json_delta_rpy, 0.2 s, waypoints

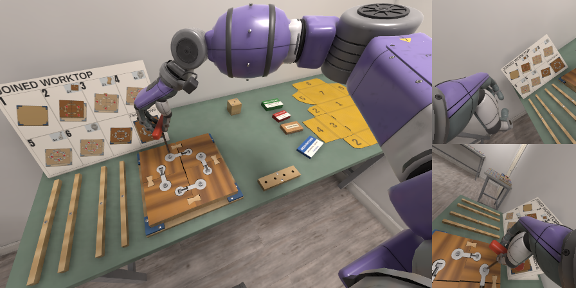R 505 -5 192, -2 5 -100, 32 95 5, 13, tips 15 31 125, 21 60 126, 5 59 125, -12 57 120. L 397 401 408, 0 0 -100, -100 0 0, 12, tips 18 -28 106, 18 -66 108, 6 -43 74, -10 -40 65. Base. Head -22 49. Camera 141 -29 504, 61 -24 -76, -37 -93 0

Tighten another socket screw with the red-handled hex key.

{"right": {"position": {"x": 0.4, "y": 0.9, "z": 0.0}, "grip": 0.00, "thumb": {"thumb_x": -0.7, "thumb_y": 17.2, "thumb_z": -5.1}, "index": {"index_x": -0.5, "index_y": -9.0, "index_z": -3.0}, "middle": {"middle_x": 0.2, "middle_y": -4.0, "middle_z": -1.0}, "ring": {"ring_x": 0.2, "ring_y": -2.0, "ring_z": -0.7}}, "left": {"position": {"x": 0.1, "y": -0.2, "z": 0.0}, "grip": 0.13, "thumb": {"thumb_x": -0.1, "thumb_y": 0.4, "thumb_z": 0.8}, "index": {"index_x": 0.5, "index_y": 0.9, "index_z": 0.1}, "middle": {"middle_x": 0.1, "middle_y": -0.1, "middle_z": -0.6}, "ring": {"ring_x": 0.0, "ring_y": -0.1, "ring_z": -0.8}}, "head": {"pan": 0.1, "tilt": 0.0}}
